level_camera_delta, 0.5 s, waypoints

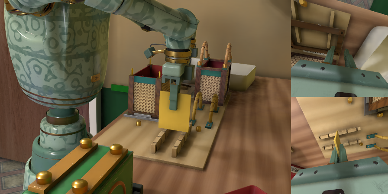R 87 290 837, -1 100 1, 34 0 94, 4. L 186 335 1397, -1 100 0, 34 0 94, 30. Base. Camera 406, 1 31 95, 100 -3 0

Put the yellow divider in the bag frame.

R488390567500500500496 L500500500 B500500500
